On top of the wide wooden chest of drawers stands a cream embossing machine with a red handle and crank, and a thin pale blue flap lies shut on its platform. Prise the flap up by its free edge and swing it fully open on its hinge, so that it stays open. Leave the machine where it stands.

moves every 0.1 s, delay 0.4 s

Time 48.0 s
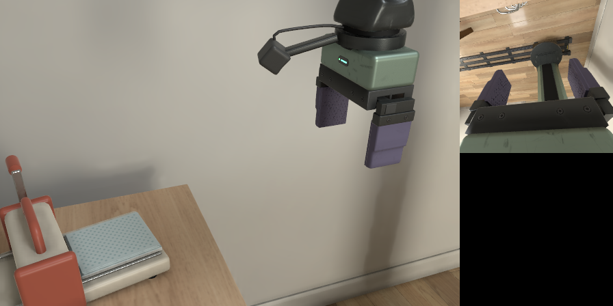C529 R535559362500600500467500594094e558511372

hold
R494500501498499500500
R484500504494498501500
R472499508489497503500
R461497512486496505500
R455495517484495507500
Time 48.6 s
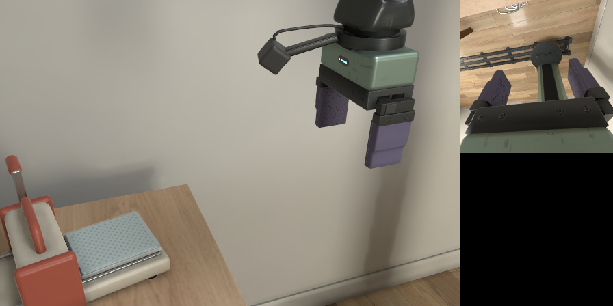C529 R535559362500600500467500594094e558511372

R453493521484496509500
R454491525485497511500
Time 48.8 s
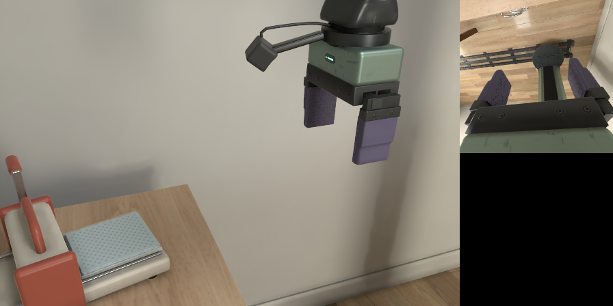C529 R530559363499600493465506593094e555511374

R455489529486498512500
R457488532488499513500
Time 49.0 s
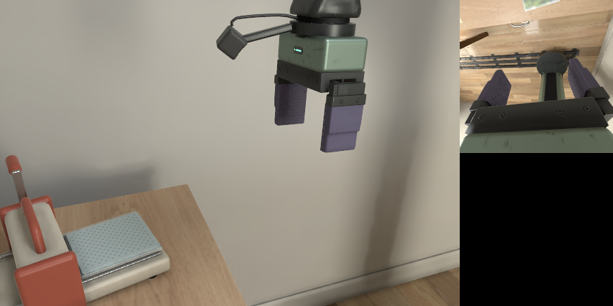C529 R521558366495598482461515591094e549511380

R458487534489500514500
R460487536491501514500
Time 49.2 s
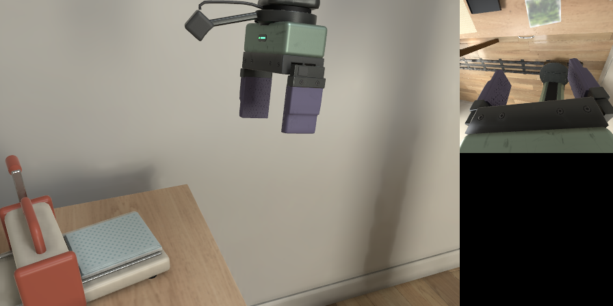C529 R510557371489595470457523587094e542511388

R463486539492502514500
R465485541493502514500
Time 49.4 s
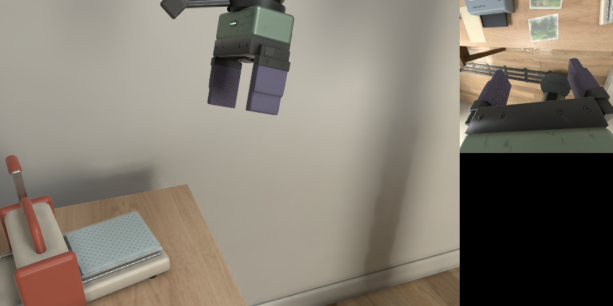C529 R500554377481590460453528584094e536511397

R468485542494503514500
R470485544495504514500
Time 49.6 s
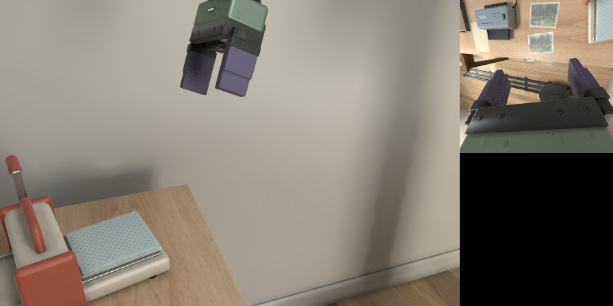C529 R493552383475585454451529582094e531511407

R472484546496504514500
R474484548497505514500
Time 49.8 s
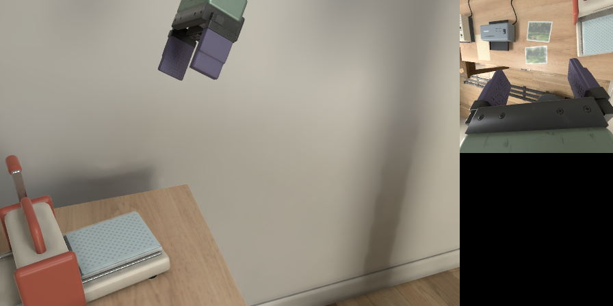C529 R483548394463577448448529581094e527511416

R477484548497506514500
R482486543498505512500
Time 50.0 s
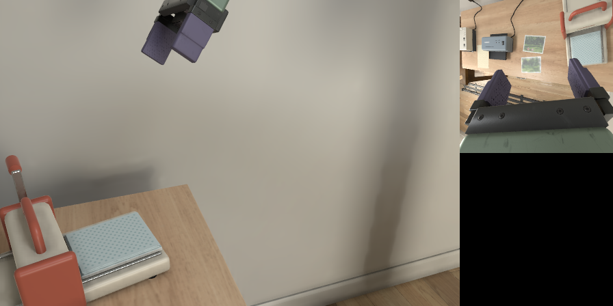C529 R478546401457573446447528580094e524511425

R487490533499504509500
R492494520500503505500
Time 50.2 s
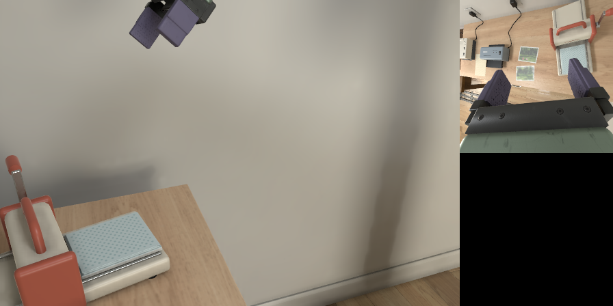C529 R470542414446564446447524581094e521511434

R497498507500501502500
hold
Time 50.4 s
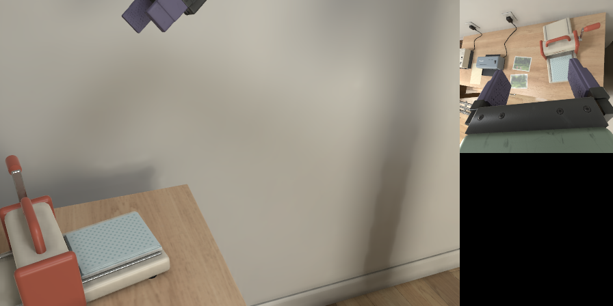C529 R465538424438557447448520583094e520511443

hold
hold
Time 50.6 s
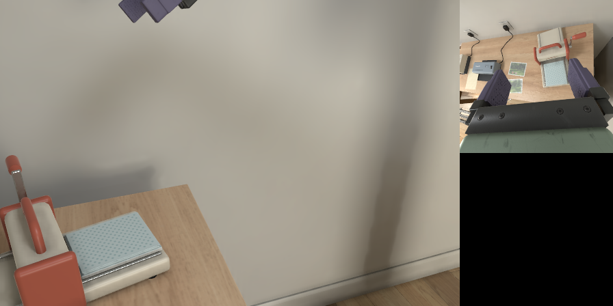C529 R463537430434554448449518584094e519511449

R500502500
R500505500e501505500
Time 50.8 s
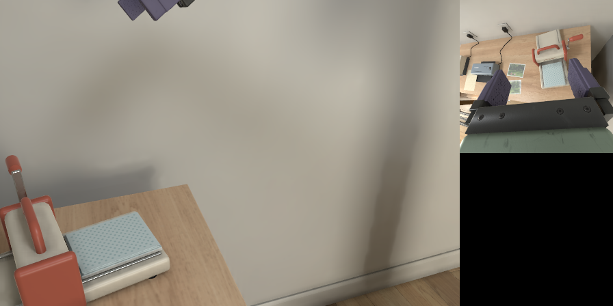C529 R462536432433553448449518584094e519511450

R500509500e501509500
R500513500e501513500
R500516500e500516500
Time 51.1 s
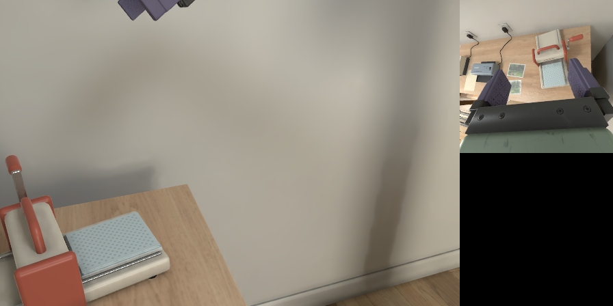C529 R462536432433553448449517584094e519511450

R500519500e500519500
R500522500e500520499
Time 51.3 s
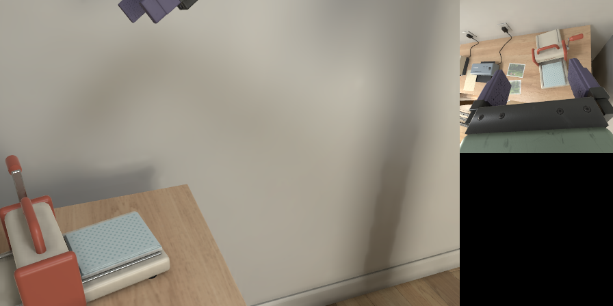C529 R462538432432553448449518584094e519512450

R500525500e499521499
R500528500e499521499
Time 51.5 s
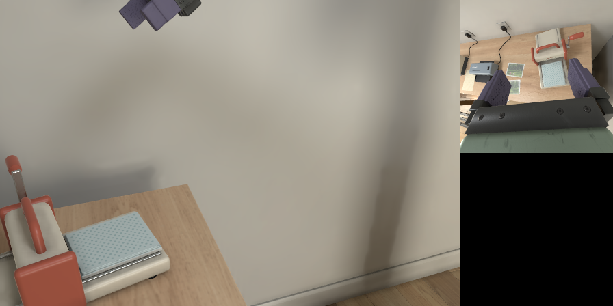C529 R462541432432553448449518584094e519514450

R500527500e499521499
R500525500e500521499
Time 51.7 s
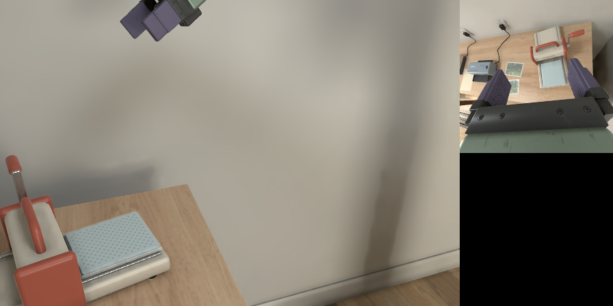C529 R462544432432553448449518584094e519518450

R500525500e500521499
R500525500e500521500
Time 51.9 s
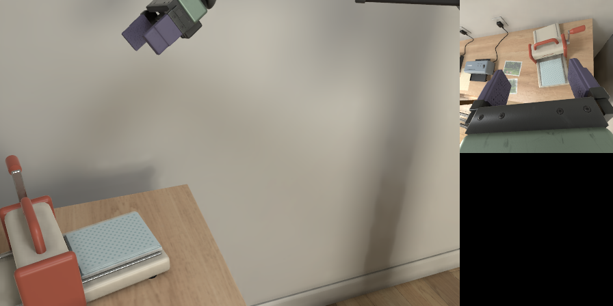C529 R462551432433554449449517584094e519524450

R500524500e500521500
R500526500e500521500
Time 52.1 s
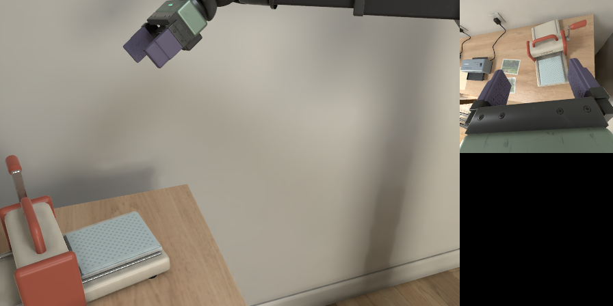C529 R462556432433554449449517585094e519529450

R500526500e500521499
R500526500e500521500
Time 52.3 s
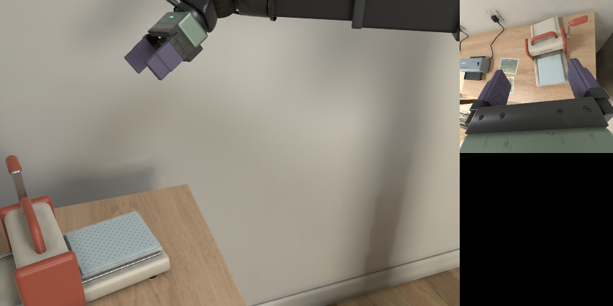C529 R462561432433554449449517585094e519534450

R500524500e501521500
R500524500e501521500
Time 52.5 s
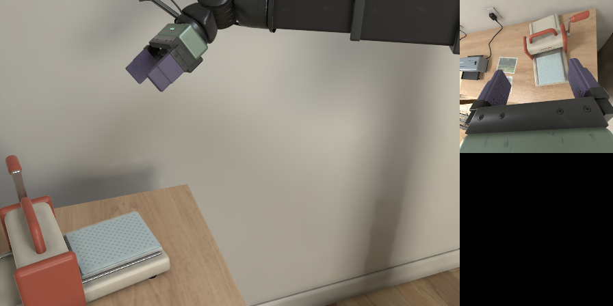C529 R462566432433554449449517584094e519539450

R500525500e500521500
R500525500e500521500
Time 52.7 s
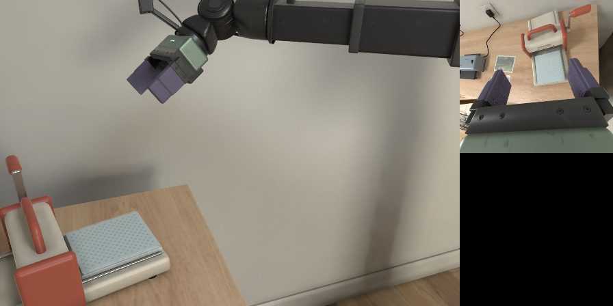C529 R462571432433554449449517585094e519544450

R500525500e500521500
R500525500e500521500
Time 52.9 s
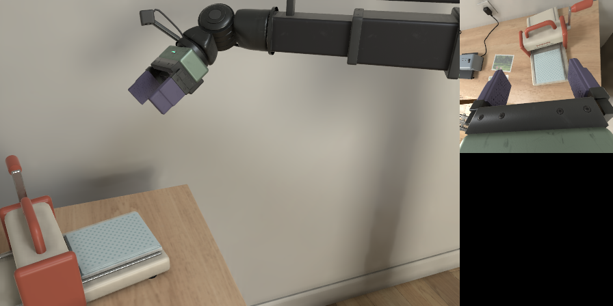C529 R462575432433554449449517585094e519549450

R500526500e500521500
R500525500e500521500
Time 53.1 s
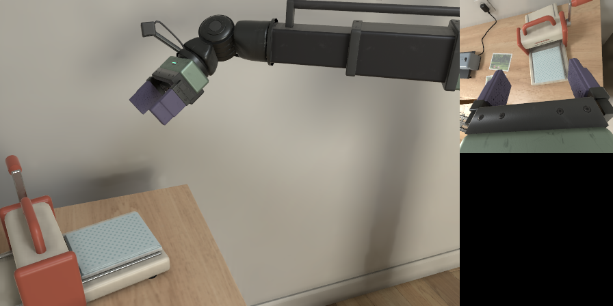C529 R462581432433554449449517585094e519554450

R500525500e500521500
R500524501e500521500
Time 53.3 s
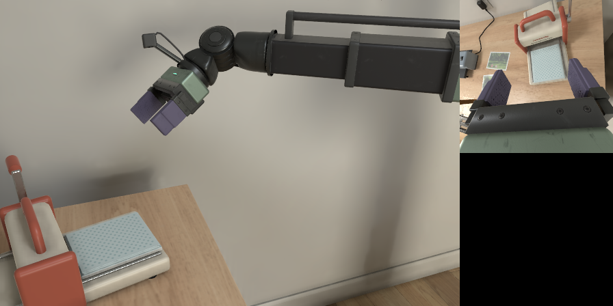C529 R462585432433554449449517585094e519558450

R500524500e501521500
R500525500e500521499
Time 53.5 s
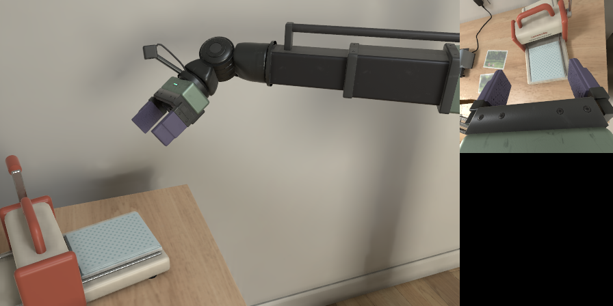C529 R462591432433554449449517585094e519564450

R500525500e500521499
R500525500e500521500
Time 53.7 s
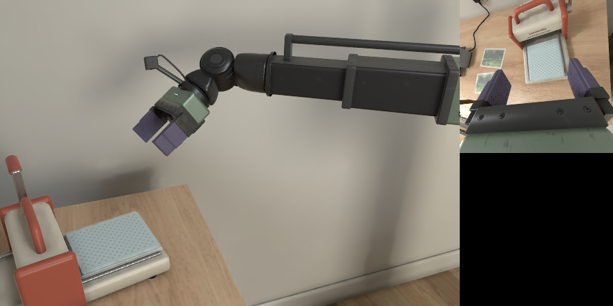C529 R462596432433554449449517585094e519568450

R500525500e500521500
R500525500e500521500
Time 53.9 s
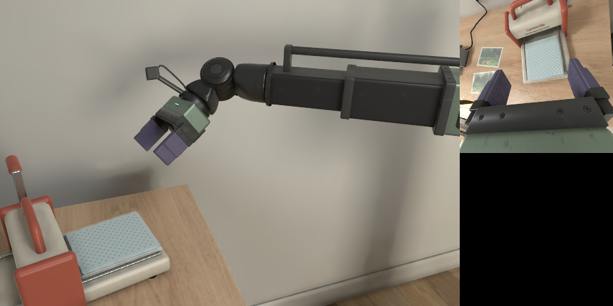C529 R462601432433554449449517584094e519574450

R500525500e500521500
R500524500e501521500
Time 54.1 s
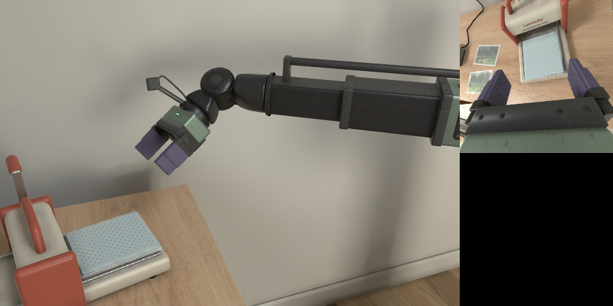C529 R462606432433554449449517585094e519579450

R500523500e501521500
R500521500e501521500
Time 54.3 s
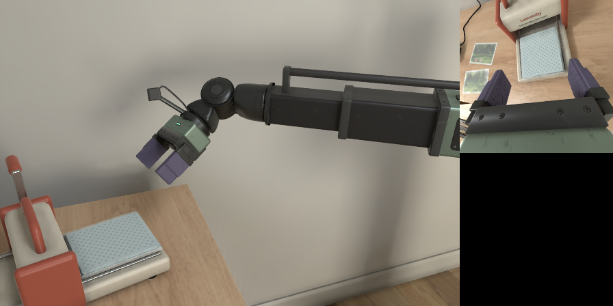C529 R462611432433554449449517585094e519584450

R500517500e502520501
R500512500e501514500
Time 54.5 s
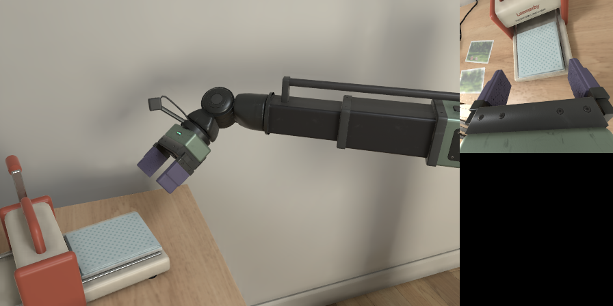C529 R462616432433554449449517584094e519589450

R500508500e501508500
R500505500e501505500
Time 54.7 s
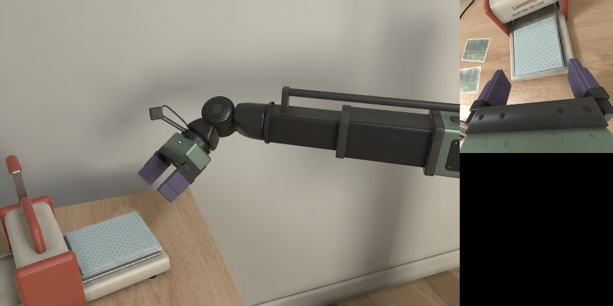C529 R462621432433554449449517584094e519593450

hold
hold
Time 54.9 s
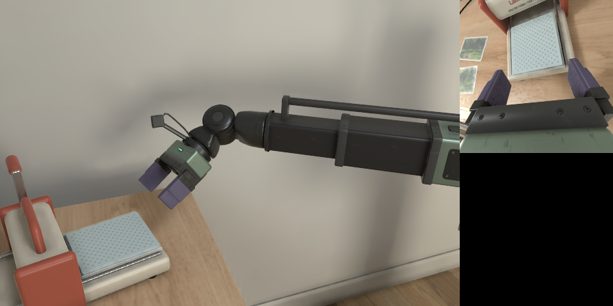C529 R462624432433553448449518584094e519598450

R491504495502500497500
R482509491503500495500
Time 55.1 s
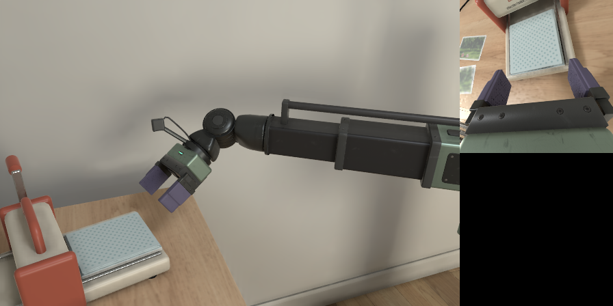C529 R462626432432553448449518584094e519600450

R479511489504499493500
R481510489504499493500
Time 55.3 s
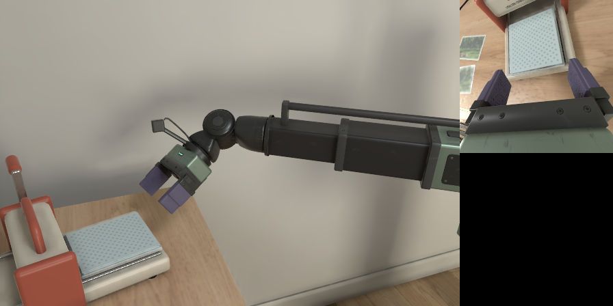C529 R462626432432553448449518584094e519601450

R484509491504499494500
R488507493503499495500
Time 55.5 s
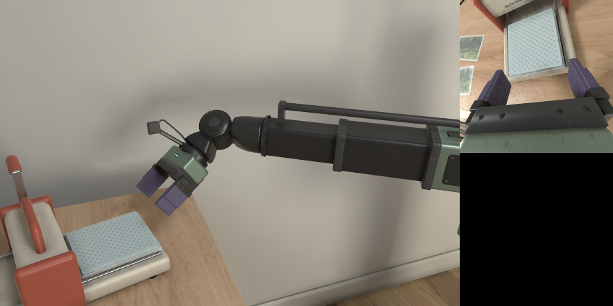C529 R459628430434555449450517585094e517601449

R493505495502499496500
R497504496502499497500
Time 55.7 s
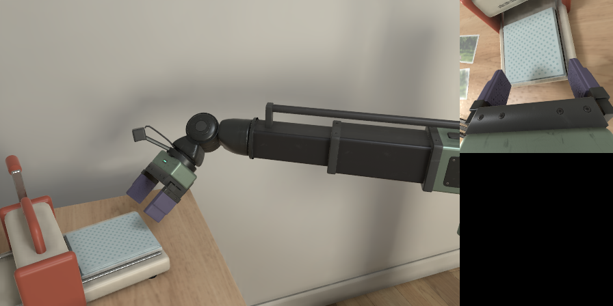C529 R456629428437559450450518585094e511601447

R500503497502500498500
R501503497501500498500
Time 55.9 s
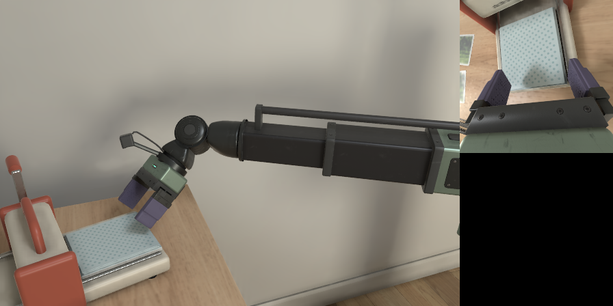C529 R451632426440564452450517585094e506601445

hold
R501501498
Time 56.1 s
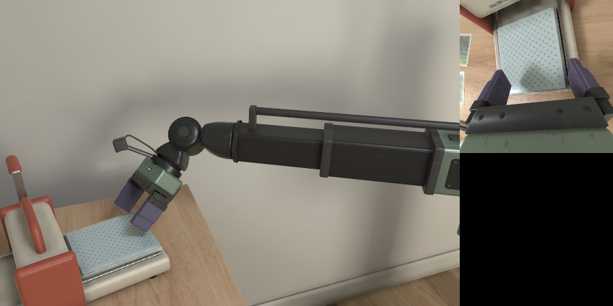C529 R450633425442566452450518585094e503601443

R500500497499500499500
R500499498496500498500
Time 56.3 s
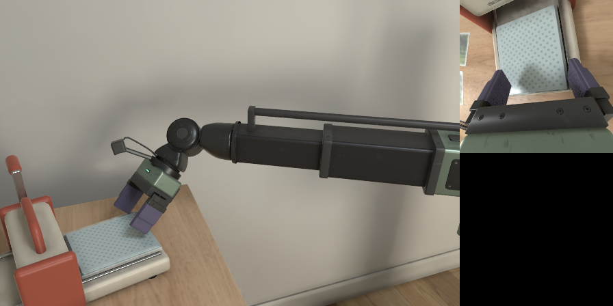C529 R450633424443567453450517585094e502601442

R500494499491500499500
R500489500486501499500
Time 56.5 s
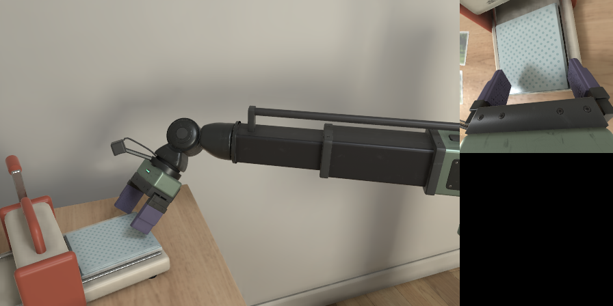C529 R450634424443568453450517585094e502600442

R500486500483502499500
R500484501483503500500
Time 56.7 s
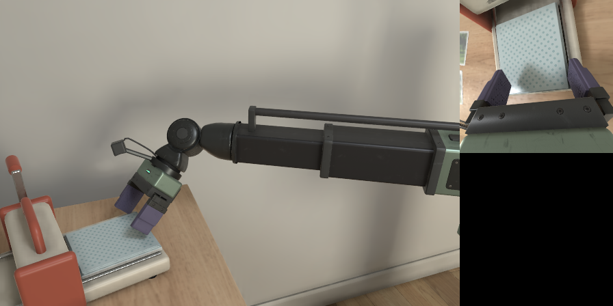C529 R451633424444568453450517585094e502600442

R501482500483503500500
R501483500484503499500
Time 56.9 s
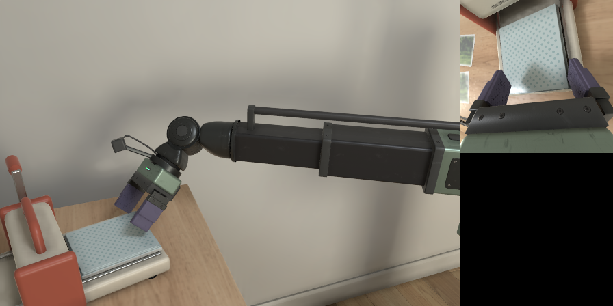C529 R450632424444565448451524584094e502600444

R501489500489502499500
R500495500
